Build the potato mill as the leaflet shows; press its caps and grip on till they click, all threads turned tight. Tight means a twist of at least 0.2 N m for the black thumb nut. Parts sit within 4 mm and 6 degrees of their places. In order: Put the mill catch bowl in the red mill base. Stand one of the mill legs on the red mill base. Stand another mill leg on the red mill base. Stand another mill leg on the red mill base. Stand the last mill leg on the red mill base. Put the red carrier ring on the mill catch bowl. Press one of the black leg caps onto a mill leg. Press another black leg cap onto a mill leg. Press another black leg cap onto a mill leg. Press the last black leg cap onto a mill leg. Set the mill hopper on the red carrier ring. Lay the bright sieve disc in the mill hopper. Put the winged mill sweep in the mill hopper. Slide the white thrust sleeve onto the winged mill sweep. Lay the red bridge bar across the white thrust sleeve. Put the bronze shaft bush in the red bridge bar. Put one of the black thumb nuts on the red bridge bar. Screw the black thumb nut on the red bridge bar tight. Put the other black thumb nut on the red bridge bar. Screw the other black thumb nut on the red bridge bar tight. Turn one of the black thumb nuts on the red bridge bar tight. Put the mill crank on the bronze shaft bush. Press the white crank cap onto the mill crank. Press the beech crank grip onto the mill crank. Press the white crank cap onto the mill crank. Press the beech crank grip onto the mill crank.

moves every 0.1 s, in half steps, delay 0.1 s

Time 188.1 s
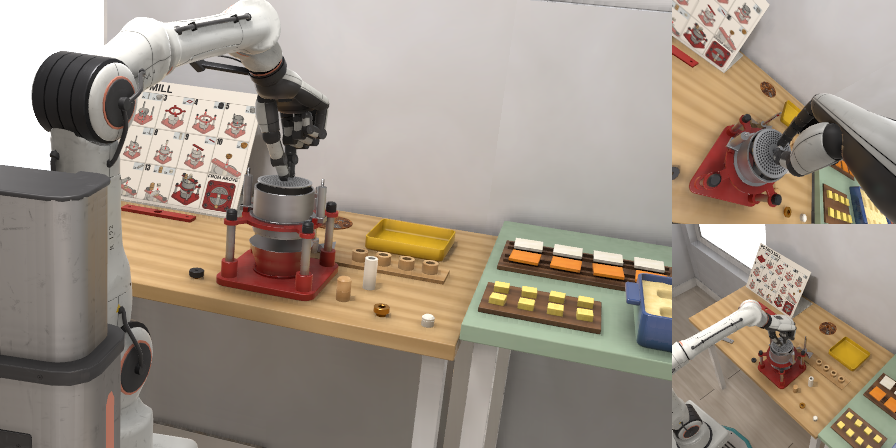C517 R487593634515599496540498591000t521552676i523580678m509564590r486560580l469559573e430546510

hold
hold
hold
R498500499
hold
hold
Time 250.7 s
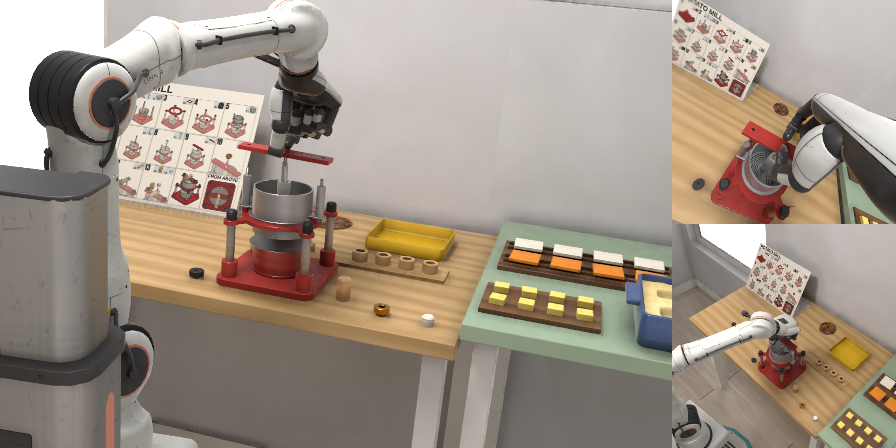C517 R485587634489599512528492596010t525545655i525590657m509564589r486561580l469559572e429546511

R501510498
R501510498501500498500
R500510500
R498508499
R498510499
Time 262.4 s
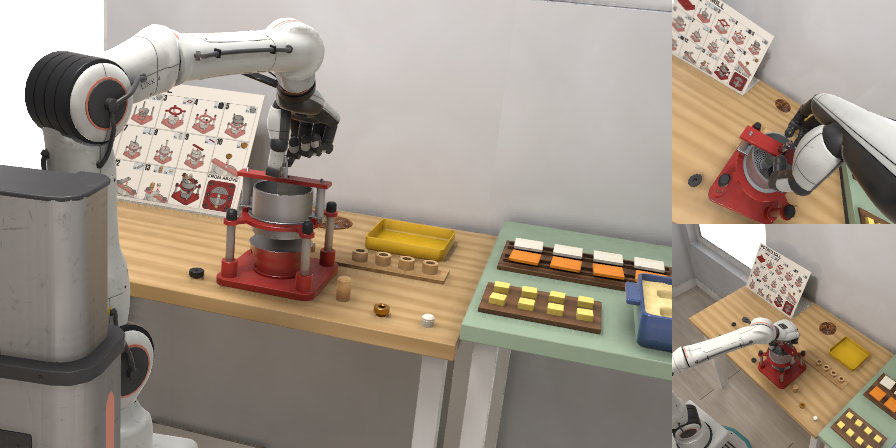C517 R485594634491599511527492596024t524535655i524598656m509562606r486557594l470555585e428546510

R498482499
R500494500
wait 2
Ri500500501
Rt500497505i498506508
Rt500484517i497521519
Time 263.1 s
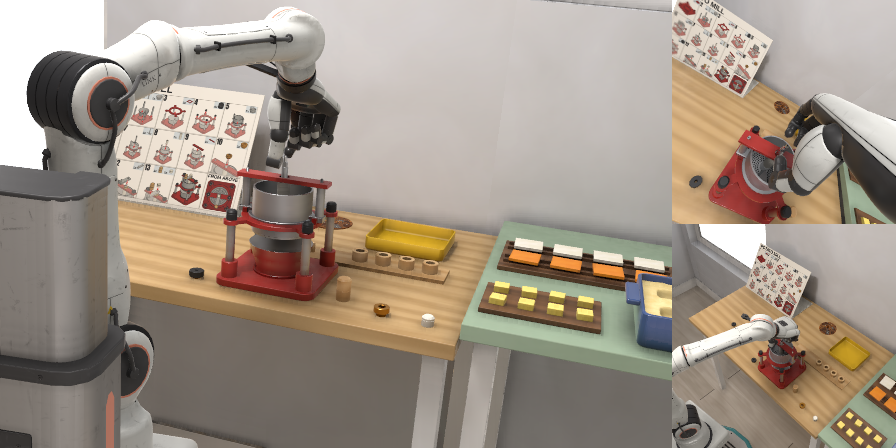C517 R485591634491599511527492596024t524535655i524599657m509562606r486557594l470555585e428546511

Rt500467521i497538519
Rt501457514i500536511
Rt499469504i501526501
Rt498485499
Rt497494498
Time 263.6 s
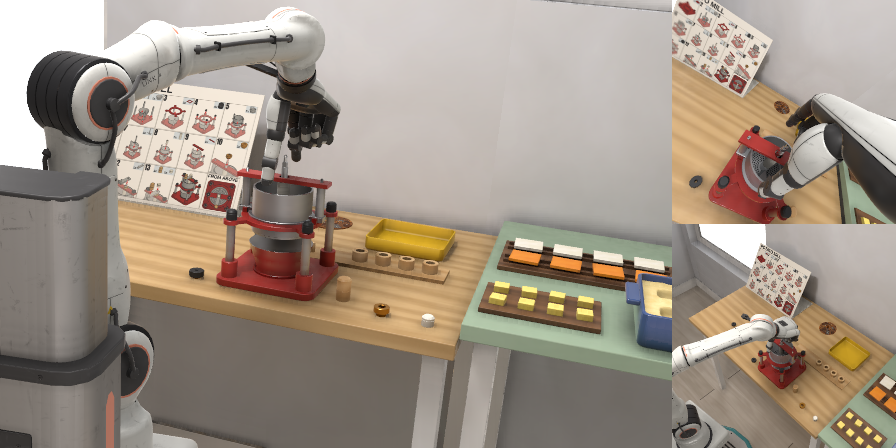C517 R485591634491599511527492596092t524490677i521644678m509562606r486557594l470555585e428546511

hold
hold
hold
hold
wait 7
R513478489498502499500t500508502i500489502
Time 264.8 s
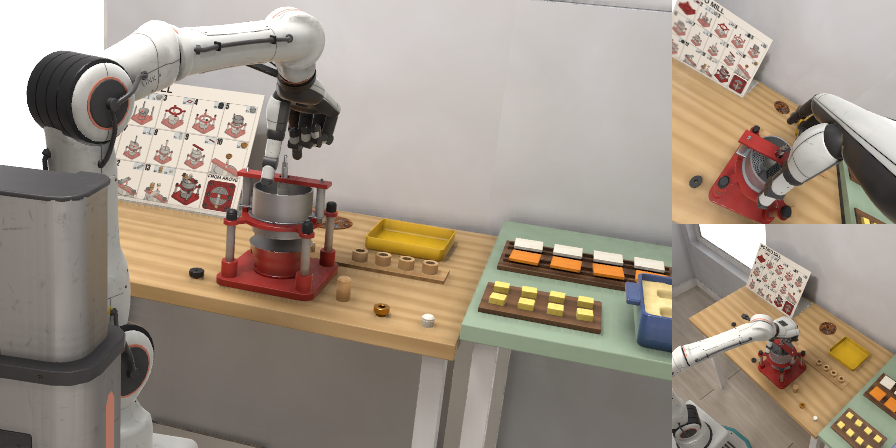C517 R485591634491599511527492596100t521484675i521648676m509562606r486557594l470555585e428546511

R528460479t500514502i500483502
R548464462496502498500t500514501i500483501
R566484450495504497500i500487500
R576502444496504498500i500487500
R577514442496504498500i500487500
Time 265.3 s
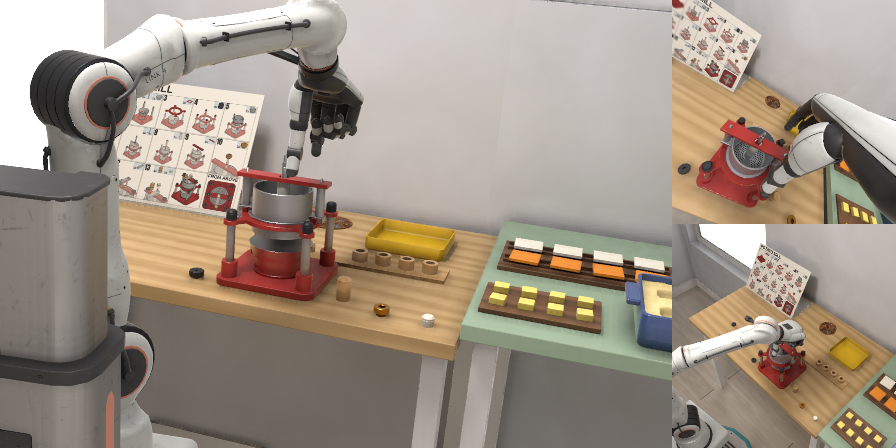C517 R499585624493599509530493595070t521501678i521624678m509562606r486557594l470555585e429545512

R577528442495506497500t500487498i500487500
R575538443493506496500i500488500
R571548445495504497500i500488500
R565556451495504497500t500511501i500498500m500500499r500500499l501500499
R562566454494506494500t500502500i500499500m500501500r499500500l501500500
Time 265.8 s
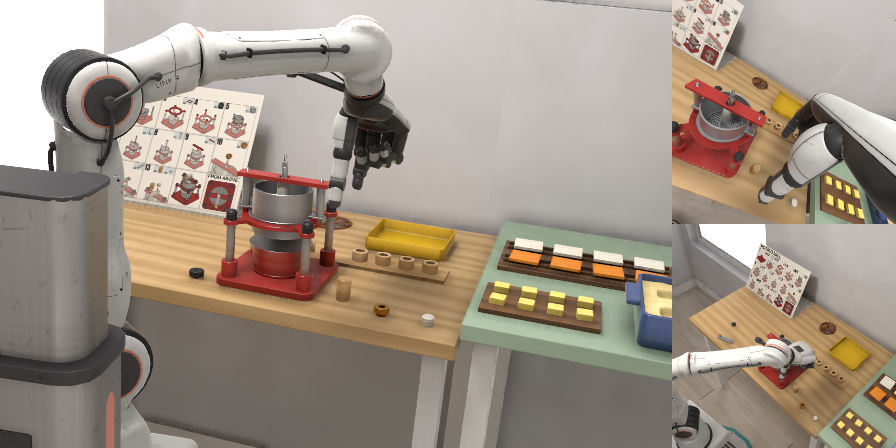C517 R517594610495600506533496594074t521489677i522606678m509562606r486557594l470555585e430545515

R554574459494506494500t500505499i500497500r500500501
R547582464496504495500t500506499r500500501
R537586470496504495500t500511500
R529590477496506495500t500512500
R520588484496506495500t500512500
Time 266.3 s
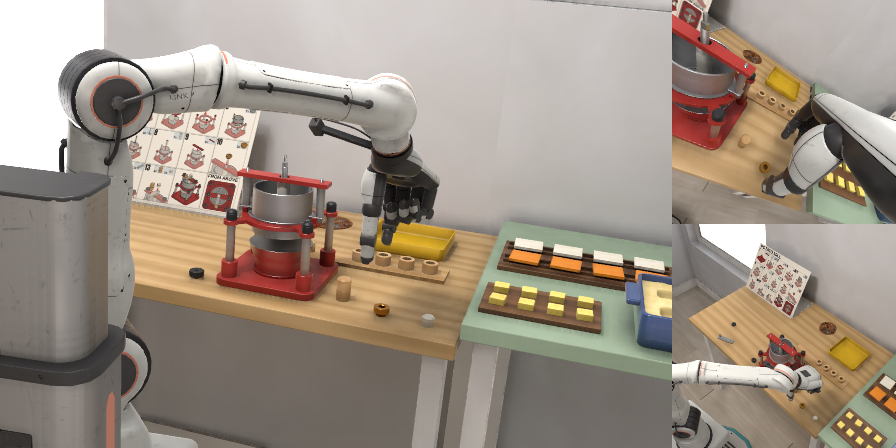C517 R531616600498600502537499593059t521503677i522604678m509562605r486557594l470555585e434545517

R512576491t500512500
R506562494497502496500t500512500
R502546496497502496500t500512500
R498532499t500512500
R497516501t500504499i500494499m500500499r500500499l500500499
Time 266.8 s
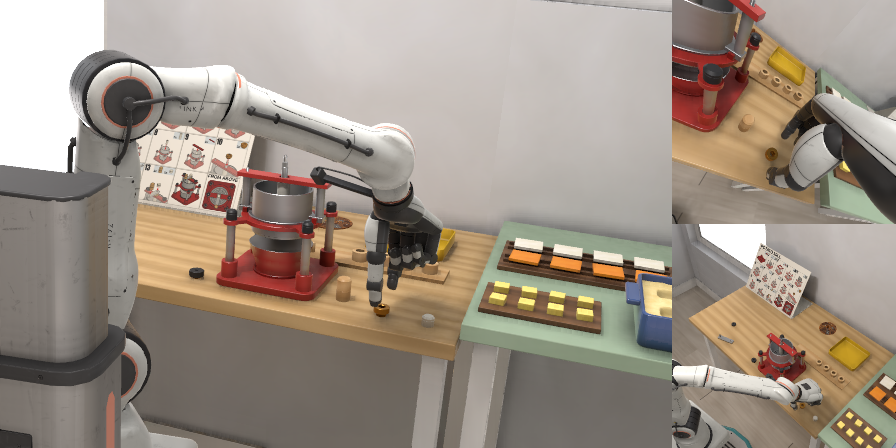C517 R534634598500600500540500592038t521524677i522604678m509562605r486557594l470555585e437546519

Rt501512498i501485497m500500496r500500496l500501497
Rt500503500i499501500m500499500r499500500l500501500
Rt500507500i500498500m500499500r500500499l501500500
Rt500498501i499509502m500500503r500500502l500499502
hold
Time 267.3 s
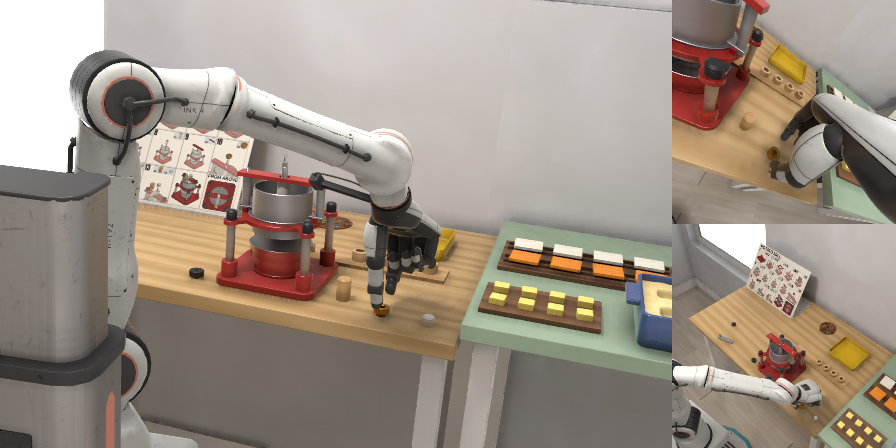C517 R534634598500600500540500592027t521532676i522598677m509561604r486557593l470556584e437546518

Rl500500501
hold
Rt500504500i500496500
R499506497500502500500i500496499
R497516496t500511498i501489498m500500497r500500497l501501497
R497522496t499500500i500499500m500501500r500500501l501500500
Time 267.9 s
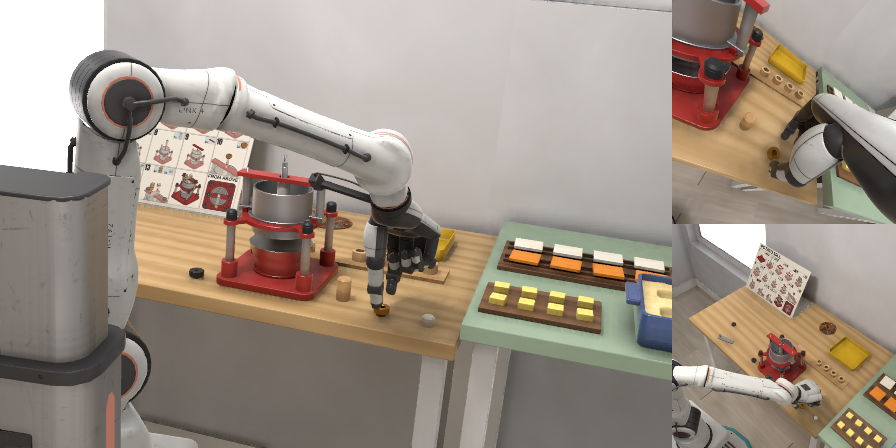C517 R533635598500600500540500591027t522533677i522601678m509562606r486557594l470555585e437546518

R498522499t500507499i500492499m500500498r500500499l500500499
R500518500t500497501i499502501m500500502r500500502l500500501
R500514500t500505499i500494499m500500499r500500499l500500499
Rt499496501i499503501m500500502r500500501l501500501
hold
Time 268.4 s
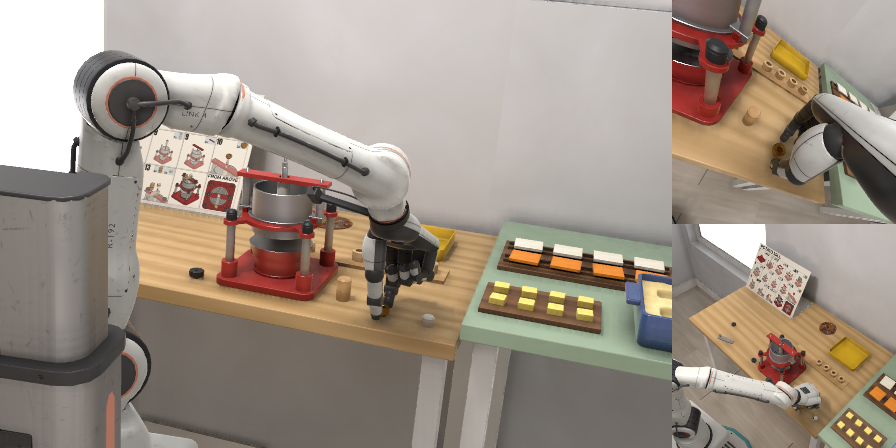C517 R533640598500600500541500591020t522538676i522596678m509562604r486557593l470556584e438546519

Rt500496501
hold
Rt501504500i500496500
Rt500506500i500494500
Rt500506500i500493500
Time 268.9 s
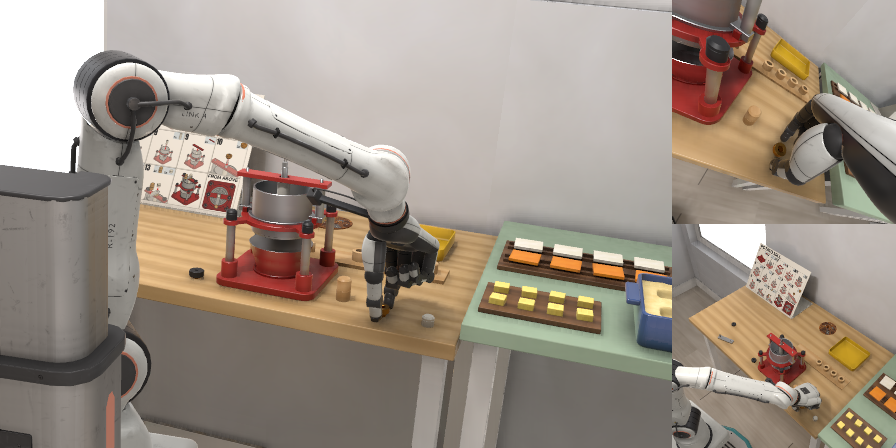C517 R533641598500600500541500591021t521537677i522596679m509562605r486557594l470556585e438546519

Rt500505500i500493500
Rt500504500i500493500
Rt500504500i501493500
Rt500501500i501496499
Rt500506498i501492497m500500498r500500498l500500499
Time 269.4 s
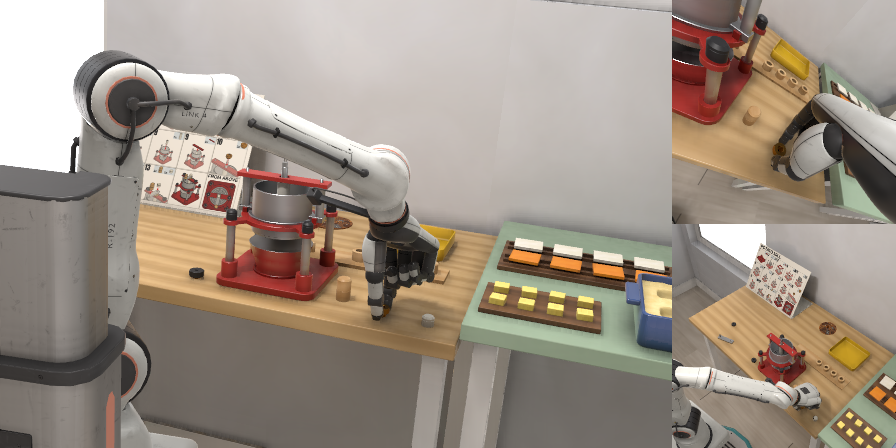C517 R533640598500600500541500591011t522542677i522588679m509562606r486557594l470556585e438546519

Rt501512496i502487495m500499495r500500496l500500496
Rt501516495i502485495r500500496l501500496
Rm500500495r500500496l501501496
Rm500500495r500500496l501501496
Rr500500496
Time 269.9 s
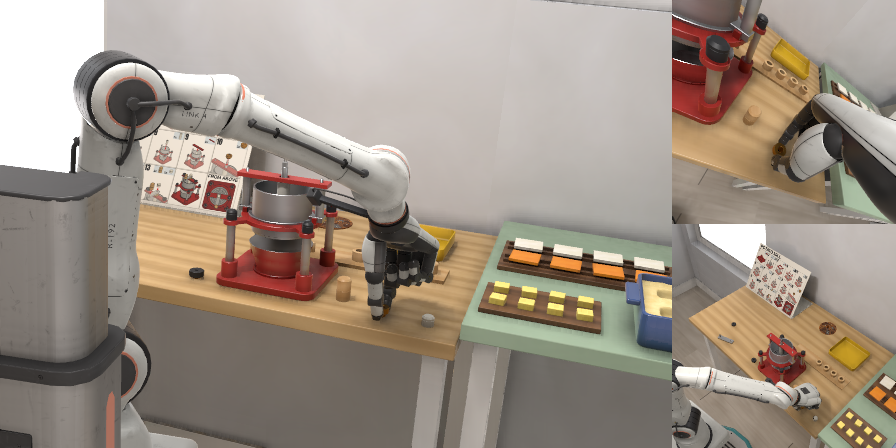C517 R533641598500600500541500591009t522543676i522586678m509562600r486557589l470556580e438546519

Rm500500496r500501496l500501497
Rm500500496r500501496l500501497
R498494499
R497472501500498500500m500500496r499501496l500501497
R496444503500496500500
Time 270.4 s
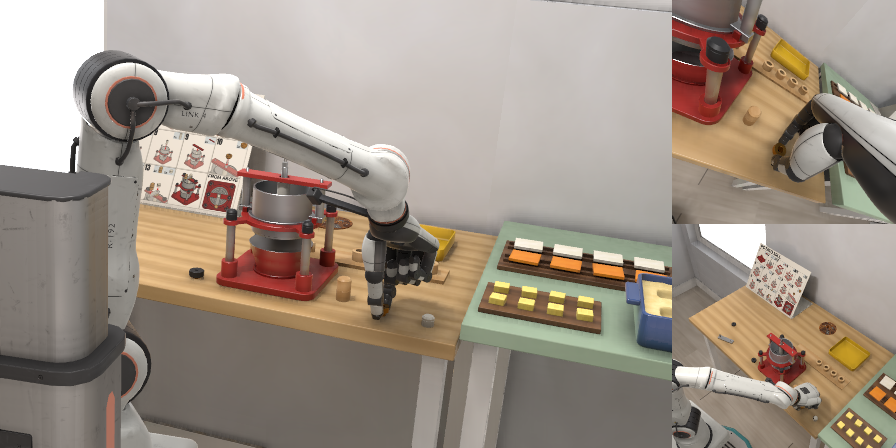C517 R533640598500600500541500591009t522543676i522586678m509562594r486558583l470558575e438546519

R493420505500494500500m500501497r499502498l500501498
R485408510499492502500
R476402519499492502500t501515496m500502498r500502499l500501499
R469406524500492500500
R460408531500492500500
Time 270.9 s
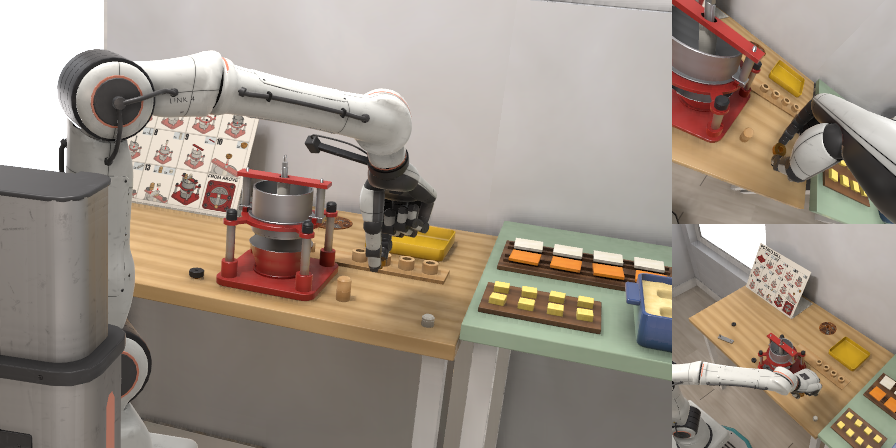C517 R529617601500600500535500594010t522543676i522586678m509564590r486560580l469559572e434545517

R455414537499492502500
R448418540499492502500
R445424543499490502500
R437428548501490503500
R435434551501492503500
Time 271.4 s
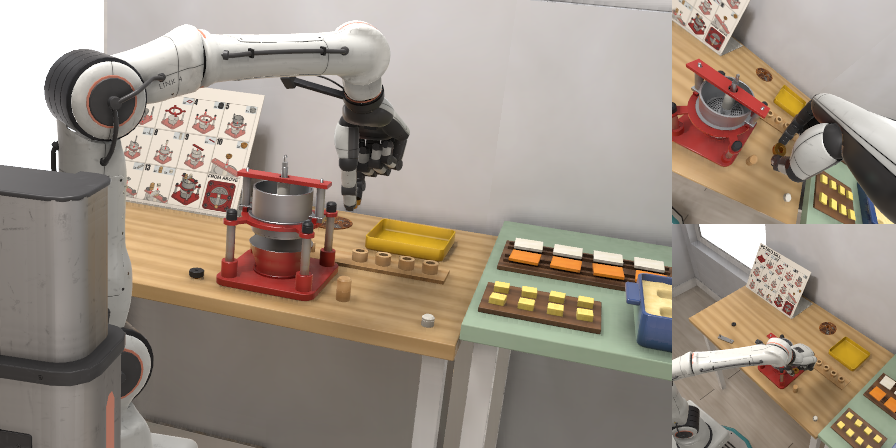C517 R516595611501600499527500596011t522543676i522586678m510564589r486560580l469560572e431545515

R432440554500492500500
R429446555500490500500
R430456553501490503500
R430464553501492503500
R436476550502494501500
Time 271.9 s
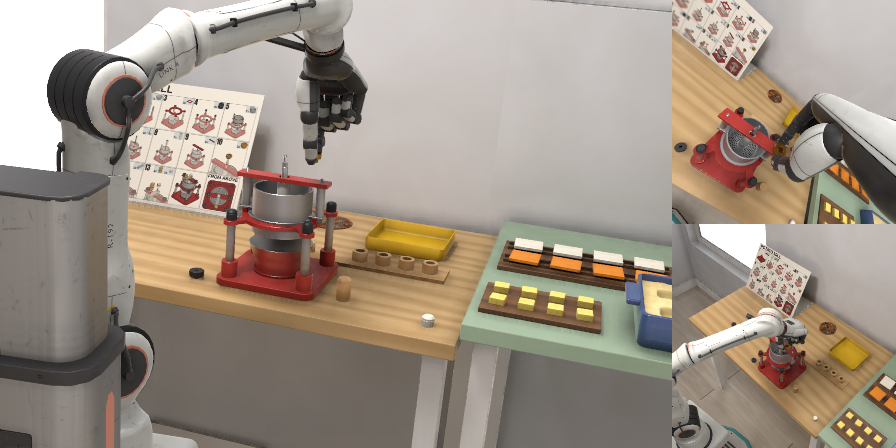C517 R495580627500600499519501598011t522543676i522586678m510564589r486560580l469560572e433545517

R446488541502494501500
R463502525
R478512515504496502500
R492510507
hold
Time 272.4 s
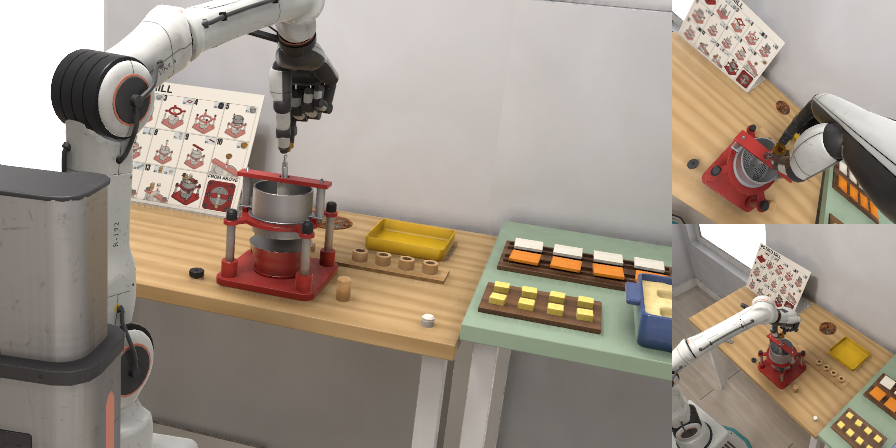C517 R486580634500600500515500599011t522543676i522586678m510564589r486560580l469560572e433545518

hold
hold
hold
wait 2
R498502499
R498506499
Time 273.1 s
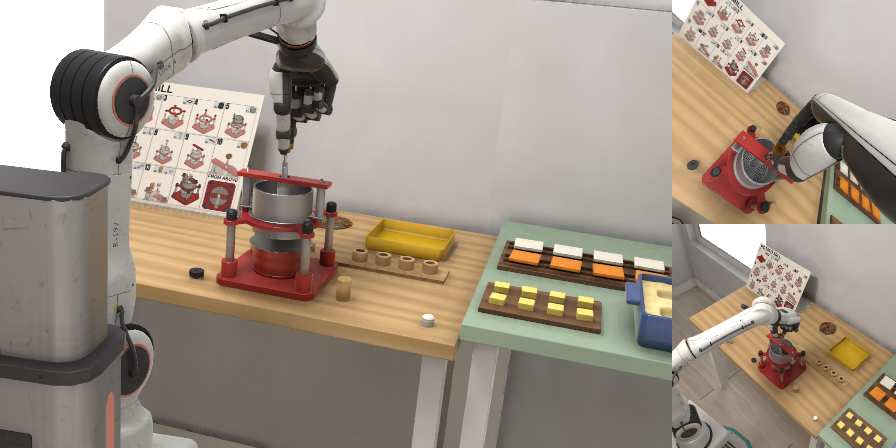C517 R486580634500600500515500599011t522543676i522586678m510564589r486560580l469560572e433545517

R500508500498500499500
R501510498
R501510498
R501510498
R500508500
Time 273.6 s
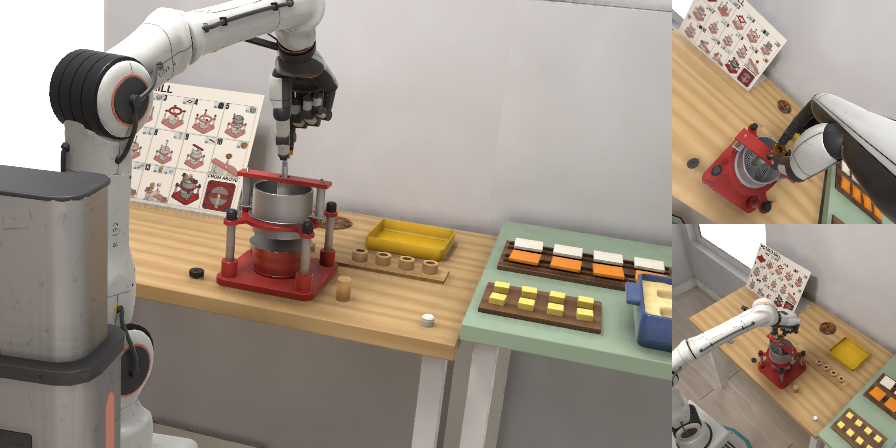C517 R486583634500600499515501599011t522543676i522586678m510564589r486560580l469560572e433545517

R498508499
R499510497
R501510498
R501508498
R501508498
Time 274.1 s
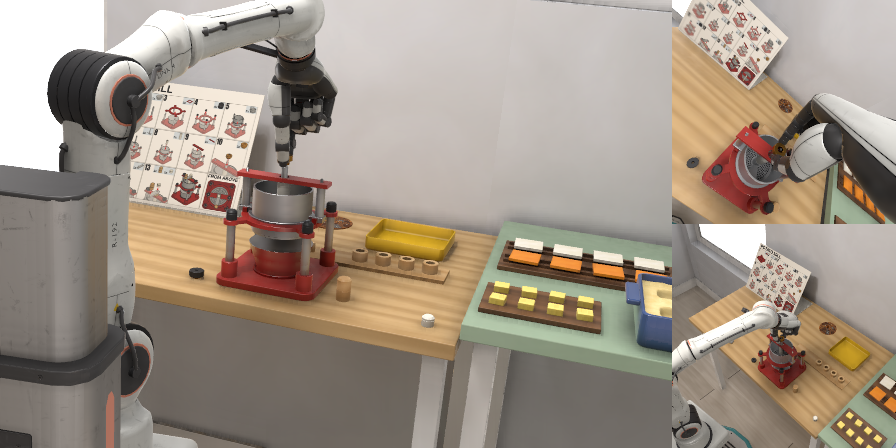C517 R486586634500600499515501599011t522543676i522586678m510564589r486560580l469560572e432545517

R501510498
R501510498
R498510499
R498510499
R500510500
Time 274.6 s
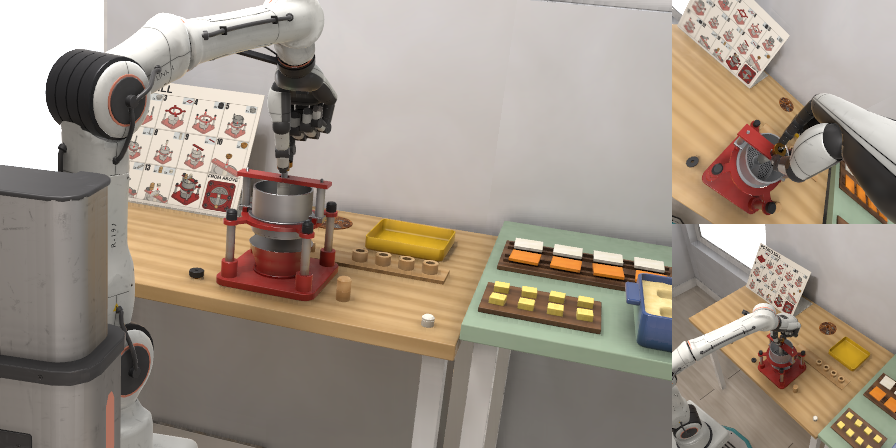C517 R486589634501600499515501599011t522543676i522586678m510564589r486560580l469560572e432545516

R501510498
R501510498
R501508498
R501508498
R501510498
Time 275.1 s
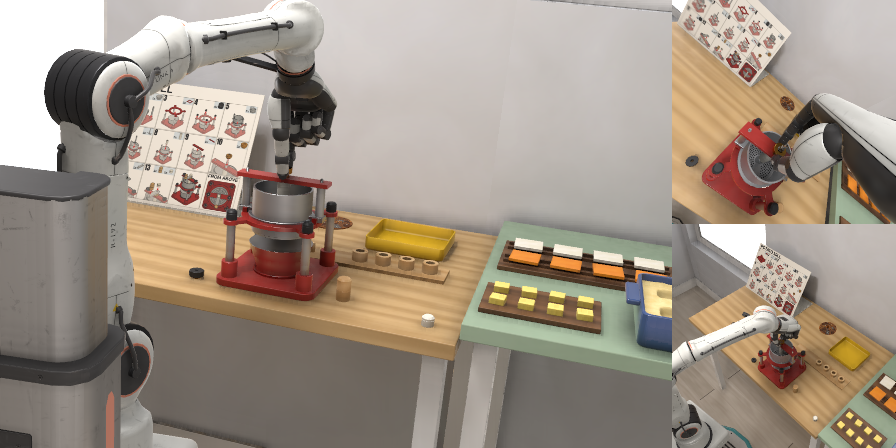C517 R486592634501600499515501599011t522543676i522586678m510564589r486560580l469560572e432545516

R499508497
Rt502516496i502487496r500501499
hold
hold
hold
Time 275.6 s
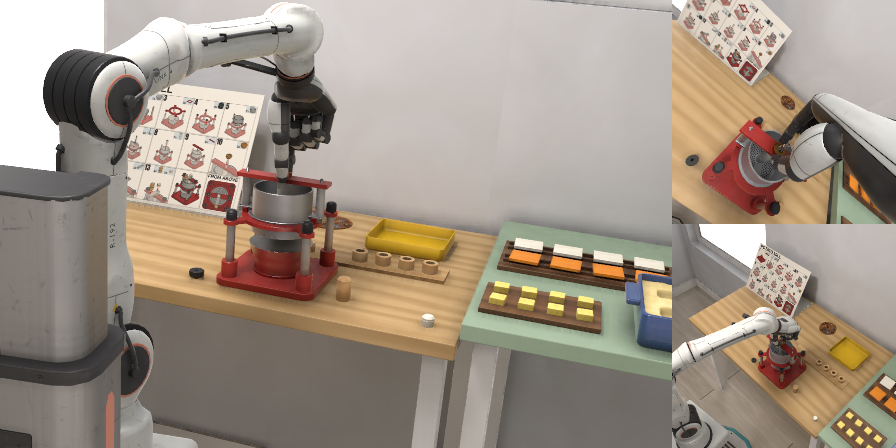C517 R486593634500600499515501599010t522544676i522587678m510564589r486561579l469560572e431545515

R500500500t501511497i502489497
Rt500504499i500496499
Rt500499500i500501500
Rt500499500i500501500
Rt500498500i500502500
Rt500498500i500502500
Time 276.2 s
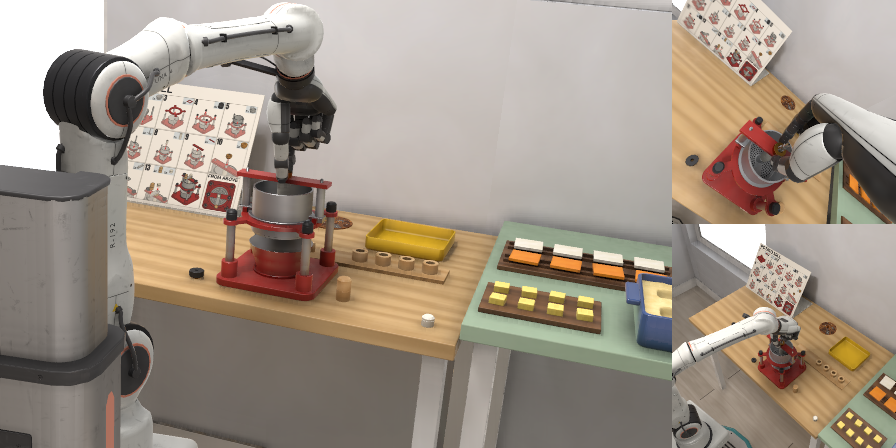C517 R486593634501600499515501599013t522542676i522589678m510564589r486561579l469560572e432545515

Rt500494500i499507500m500499502r500499502l500499502
Rm500501505
Rt499497500m500498509r500497509l500498506
Rt499500500m499499505r500498506l502497509
Rm499499509
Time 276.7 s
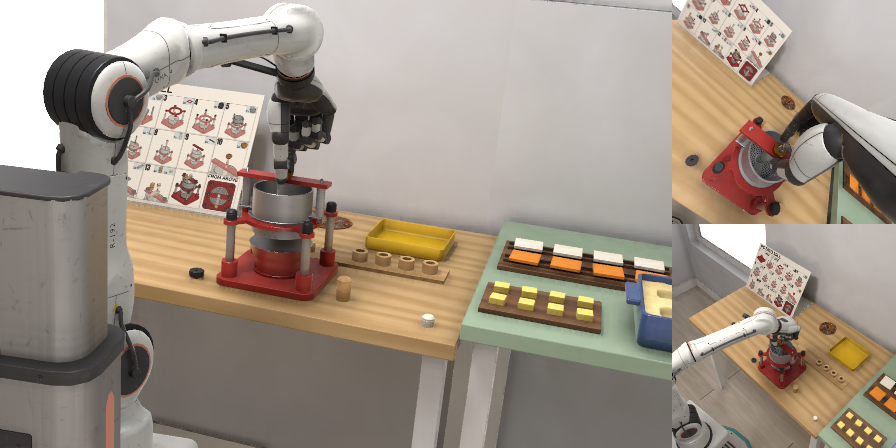C517 R486593634500600499515501599022t522536676i521596678m510563596r486558585l468558577e432545515

Rm499500508r500500503l501500502
Rl500500503
Rr500500503
Rm500500502r500500503
R500494500t500499500i500501500r500500503
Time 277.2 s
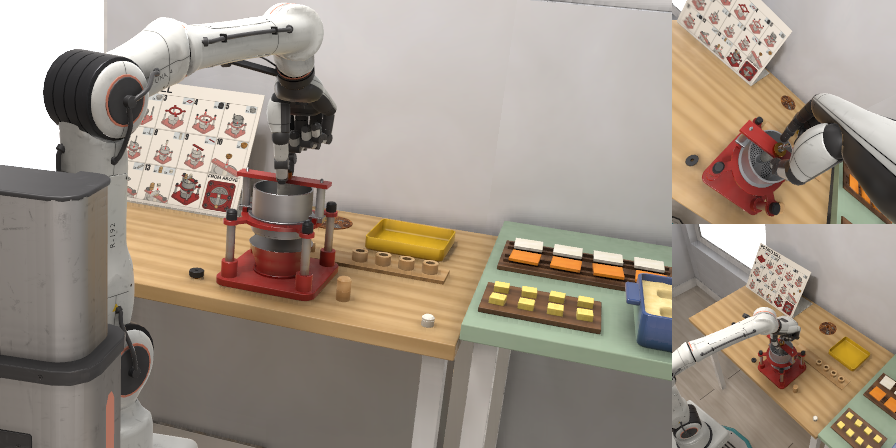C517 R486593634500600499515501599021t521537676i521597678m509562604r486558590l469556584e432545515

R498470499r500500503
R495444502
R475434509
R449438518
R423466524
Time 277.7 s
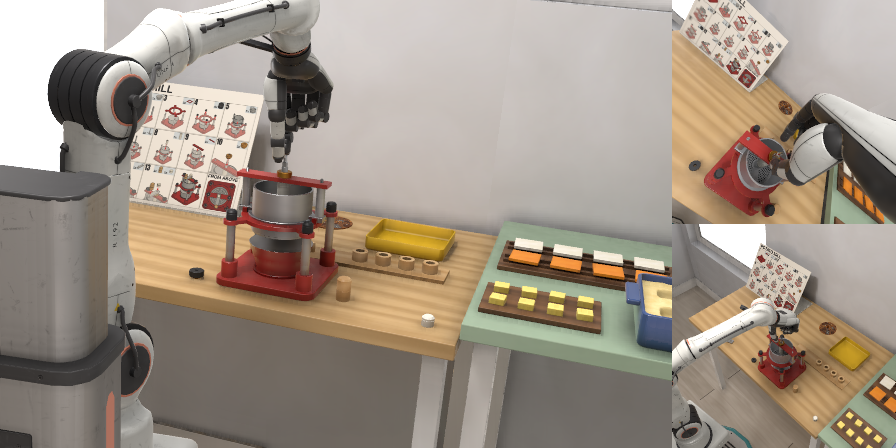C517 R480580636501600499515500599023t521536676i522598678m509562606r486558594l469556584e432545517

R409498528r500499500
R405522532
R408534531
R406544531502500501500
R409546528
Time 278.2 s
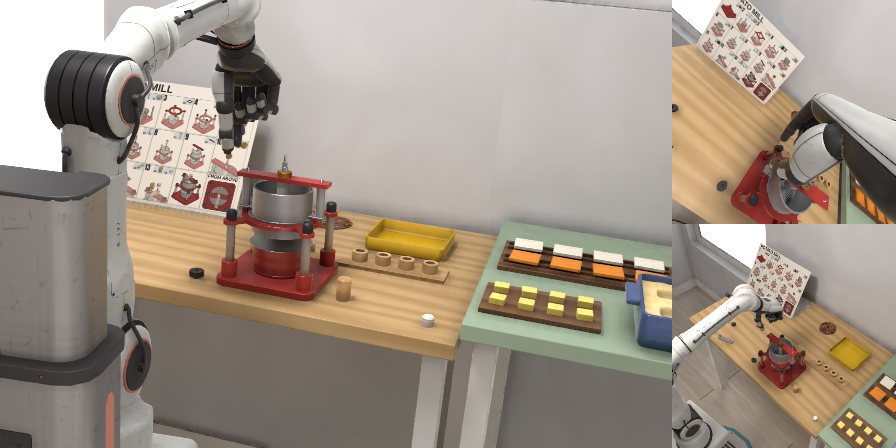C517 R458585644501600499516501599023t521536676i522598678m509562606r486557594l469556584e432545515

R412550527
R415552526
R414554528
R414554528
R417556527
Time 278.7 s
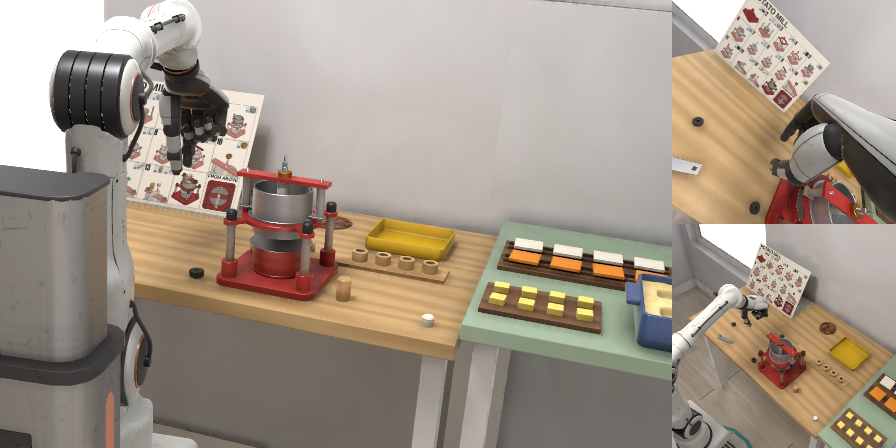C517 R434599652501600499516501599023t521536676i522598678m509562606r486557594l469556584e432545516

R418558526
R420560525
R422560526
R422562526
R422562526
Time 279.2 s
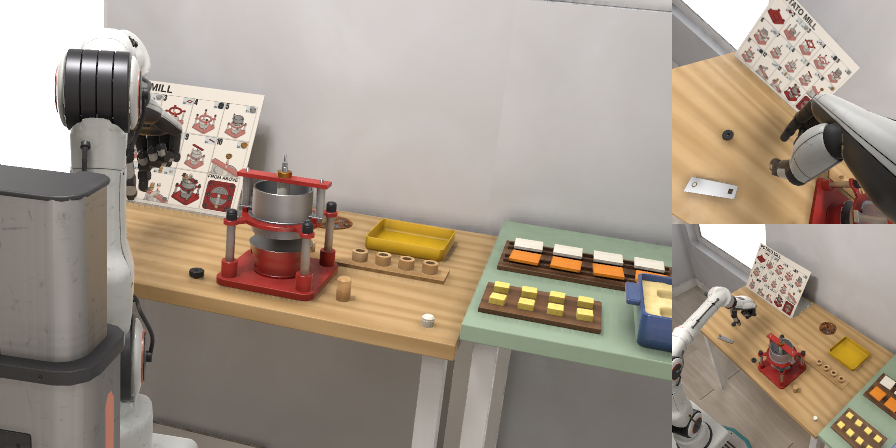C517 R411615659501600499516501599023t521536676i522598678m509562606r486557594l469556584e430546524

R425562525
R430560523
R442552518
R456542514
R469532510
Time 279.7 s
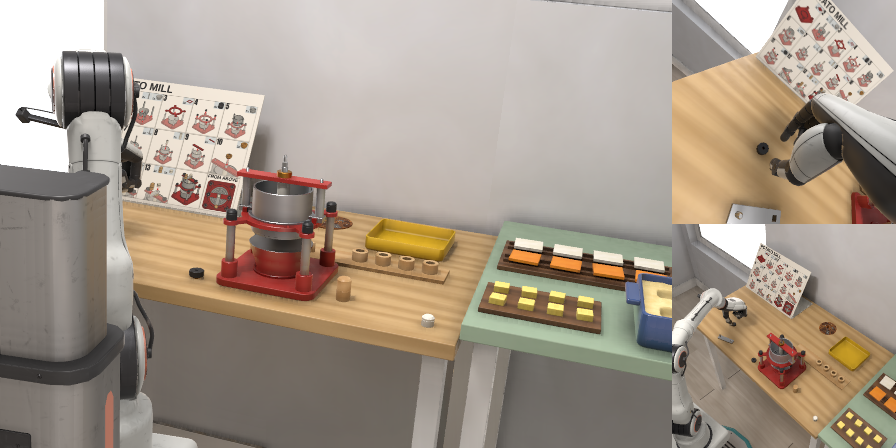C517 R392631666501600499516501599023t521536676i522598678m509562606r486557594l469556584e425548536

R481522506
R493510501
hold
R503498499
hold
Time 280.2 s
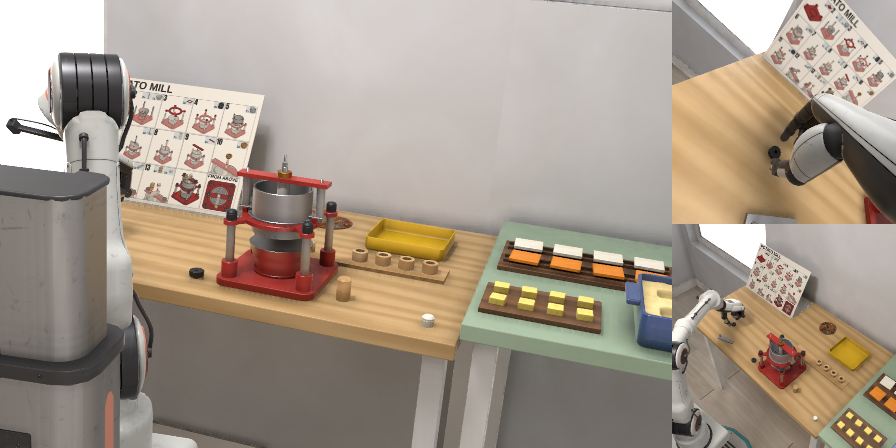C517 R388635667501600500516500599023t521536676i522598678m509562606r486557594l469556584e423549539

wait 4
R504496497
hold
hold
hold
R503506499
R504514497
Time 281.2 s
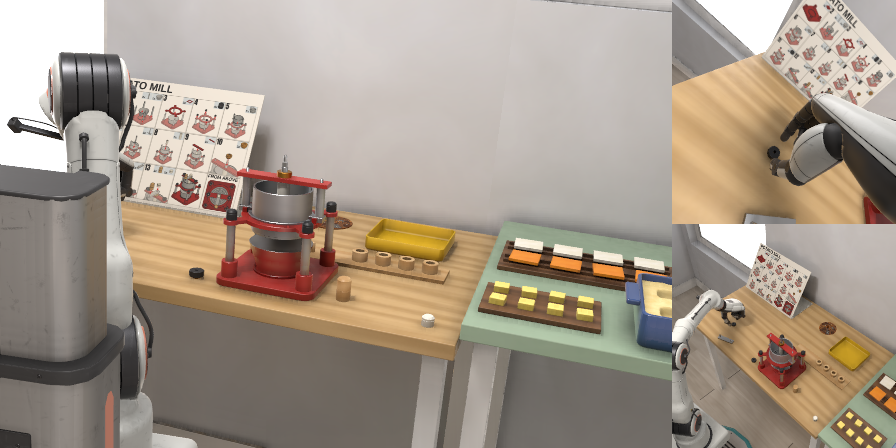C517 R389635667501600500516500599023t521536676i522598678m509562606r486557594l469556584e423549539

R502520496
R501518498
R501516498
R501510498
R501504498
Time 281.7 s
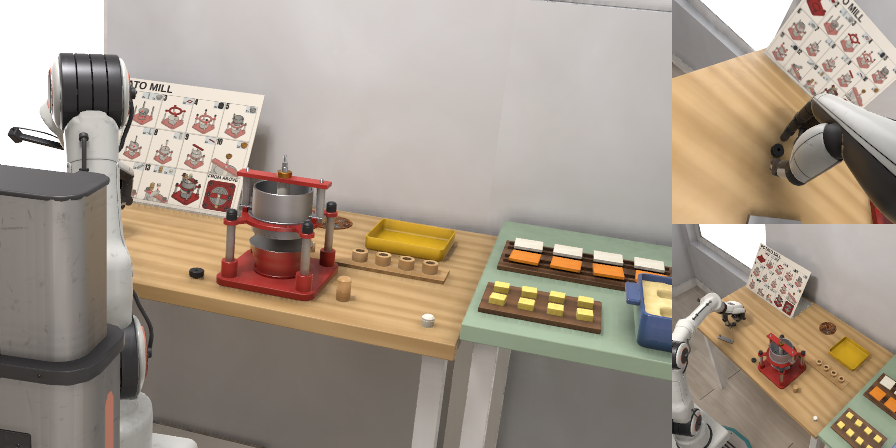C517 R389640667501600500516500599023t521536676i522598678m509562606r486557594l469556584e423549540

hold
hold
Rt500504500i500494499
hold
Rt500504500i500494500
Rt500504500i500496500
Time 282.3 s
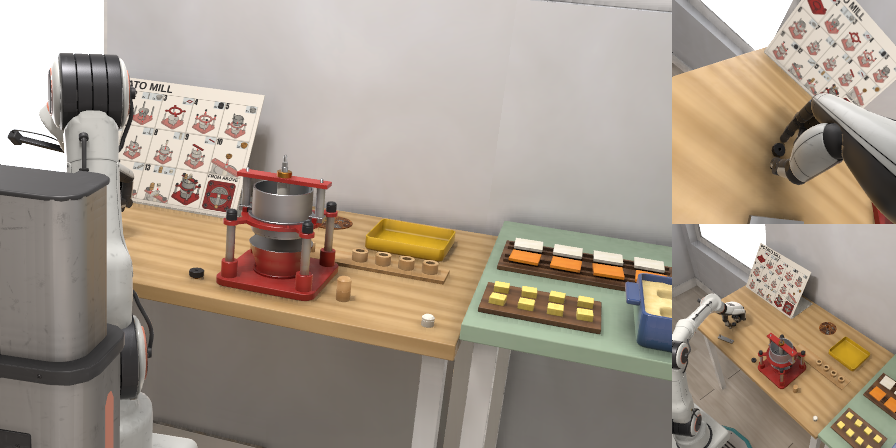C517 R389641667501600500516500599018t522539676i522594678m509562606r486557594l469556584e423549540

Ri500496500
Rt500504500i500495500
Rt500504500i500495500
Ri500495500
Rt500501500i500497499
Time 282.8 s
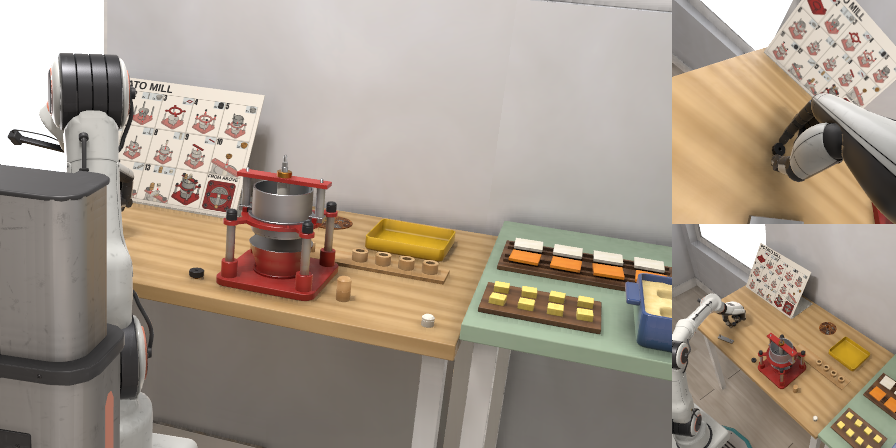C517 R389641667501600500516500599011t522543677i522589679m509562606r486557594l469556584e423549540

Rt500505499i501494498m500500497r500501497l501500498
Rt500509497i501490497m500499495r500500496l501501496
Rr500500496
Rt501511497i502490497m500500495r500500496l501501496
Rm500500495r500500496l501501497
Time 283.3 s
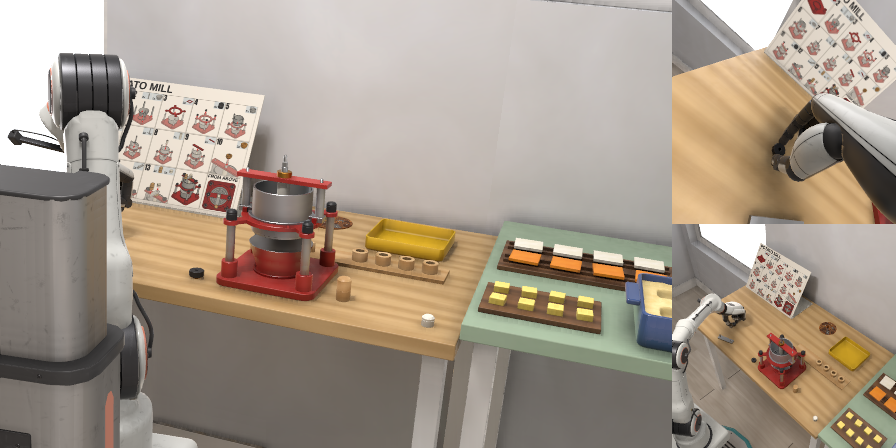C517 R389641667501600500516500599009t521544676i522587678m509561602r486557590l470557581e423549540

Rr500500496l500501497
Ri501491498m500500496r499501496l500500497
Rm500500496r499501496l500501497
R509486496
R521462491m500500496r500501497l500501497
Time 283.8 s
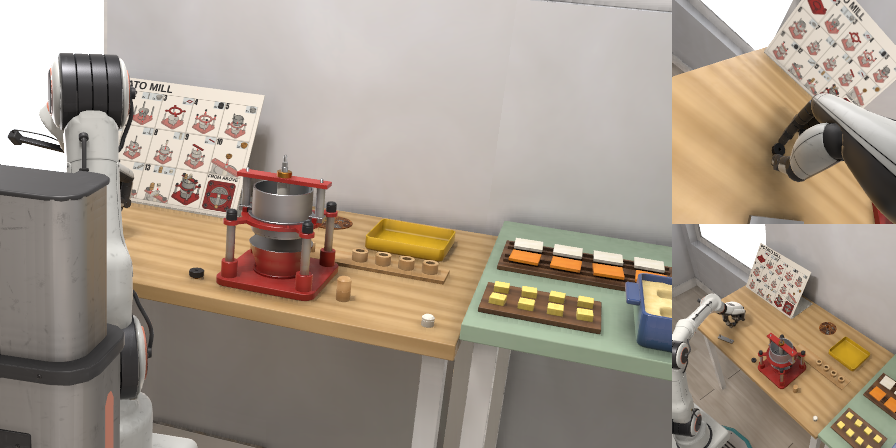C517 R389641667501600500516500599009t522544676i523587678m509562595r486558584l470558576e423549540

R541440484
R563430477i501490497m500501497r500502498l500501498
R577430472
R584432468m500502498r499502499
R586436467
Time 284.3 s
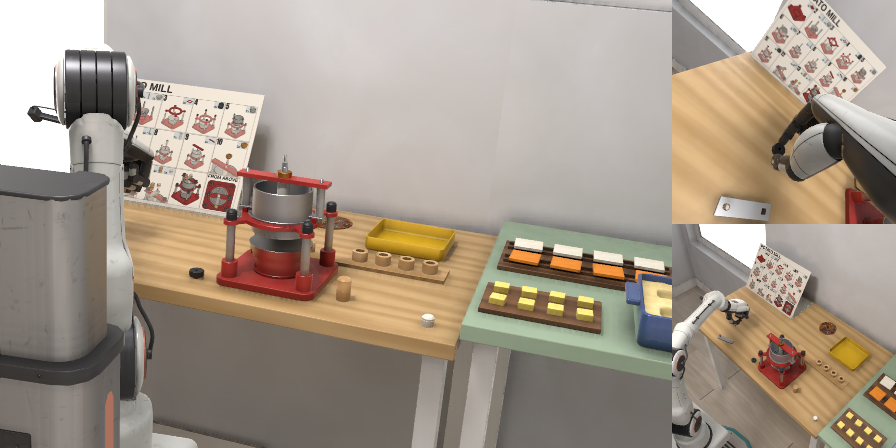C517 R403624662500600500516499599009t522545676i522587678m509563590r486560580l469560573e429546528

R590436469
R591438468
R588440468
R589440467
R592440466
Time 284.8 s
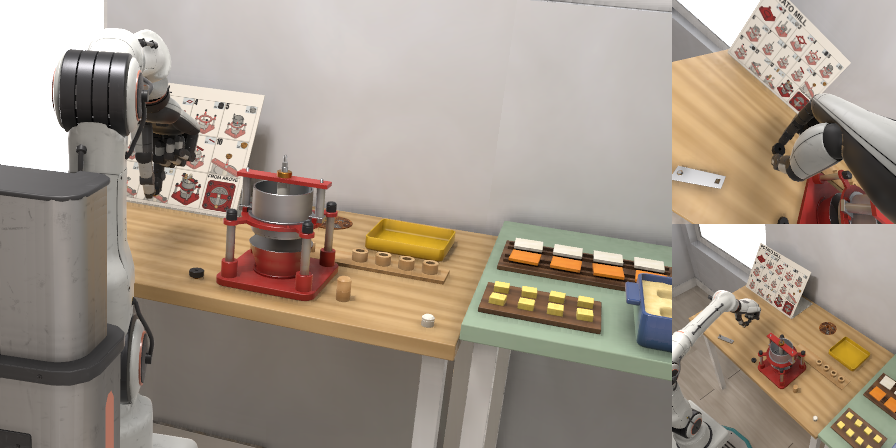C517 R425610654500600501516499599010t522545676i522587678m509564589r485560580l469560573e432545518

R591444468
R593444467
R593448467
R591450468
R587458470
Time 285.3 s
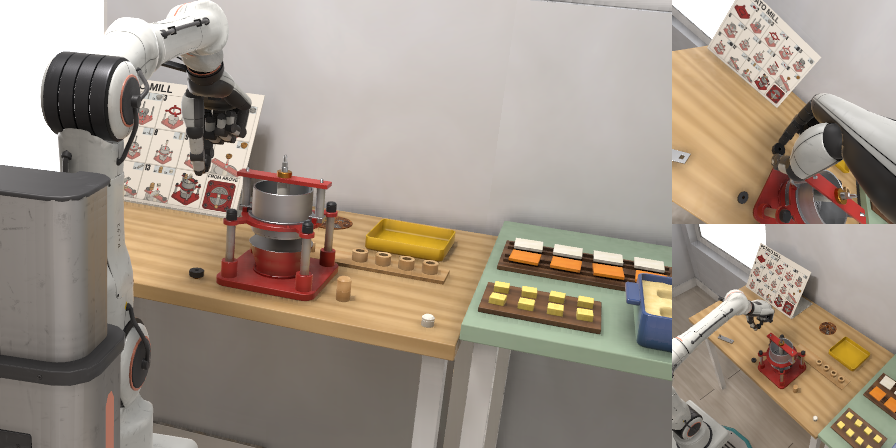C517 R449595646500600501515500599010t522545676i522587678m509564589r485560580l469560573e431545511

R577468472
R560482478
R543496485
R525506491
hold
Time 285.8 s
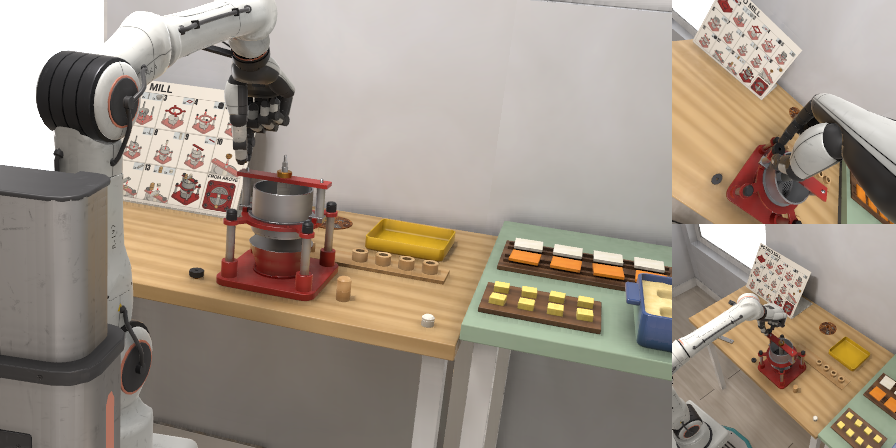C517 R468588639500600500516500599010t522545676i522587678m509564589r485560580l469560573e430545512

hold
hold
hold
hold
hold
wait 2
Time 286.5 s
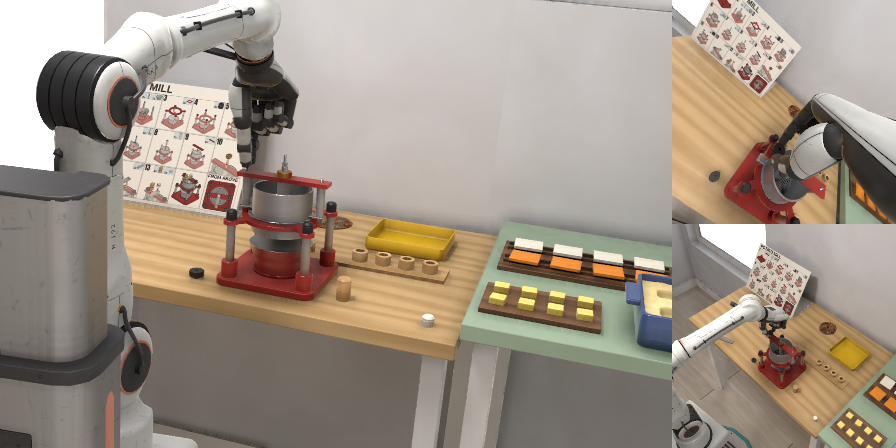C517 R469588639501600500516500599010t522545676i522587678m509564589r485560580l469560573e430545512

hold
hold
R498500499
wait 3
R503502499
R502508501501500498500
R500512500
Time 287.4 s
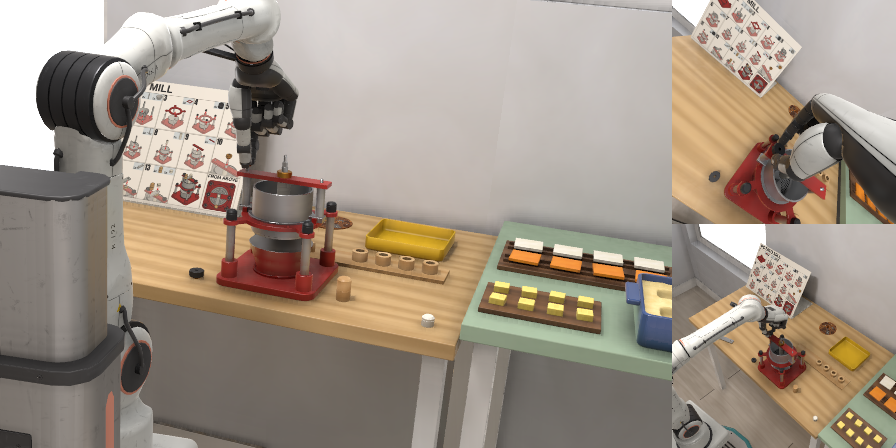C517 R469589639501600500516500599010t522545676i522587678m509564589r485560580l469560573e430545512

R499510497
hold
R500502500
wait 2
Rt501507498i501493498m500500501r500500501l500500501
Rt500499500i500501500m500500502r500499502l500499502
Rt499495500i500505500m500499504r500499503l501499503
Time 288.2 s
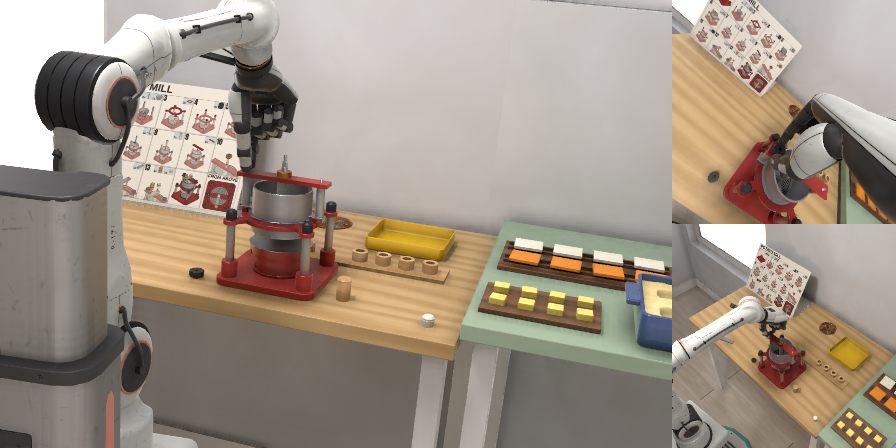C517 R469590639502600500516500599010t522544676i522587678m509564589r485560580l469560573e430545511

Rt495497500i504504500m500499504r500499503
Rt488500500i511500500m500500504r500500503l501500502
Rt484506500i516494500r500500503l500500502
Rt485509500i514492500m500500502
Rt493509500i506492500m500500502r500500502l501499502
